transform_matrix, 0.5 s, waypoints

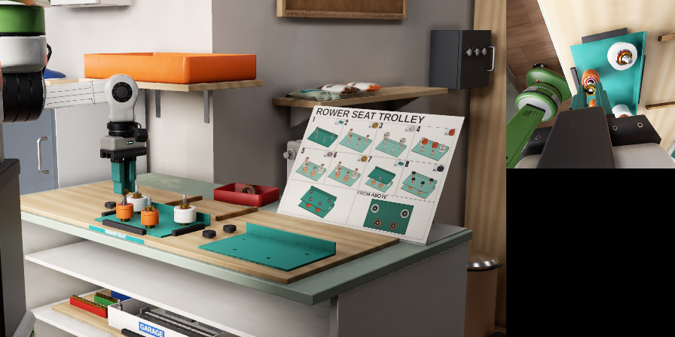R 674 -175 97, 0 0 -100, 67 -74 0, 20. Base. Camera -1092 -309 449, 98 -9 -17, -9 -100 0
matrix: 0.740 0.672 -0.005 0.674 0.672 -0.740 0.001 -0.175 -0.003 -0.004 -1.000 0.097; gripper: 0.020
base: 0.000 0.000 0.000

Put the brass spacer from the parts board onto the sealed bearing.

matrix: 0.743 0.669 0.004 0.674 0.669 -0.743 0.004 -0.175 0.006 -0.001 -1.000 0.073; gripper: 0.009
base: 0.000 0.000 0.001
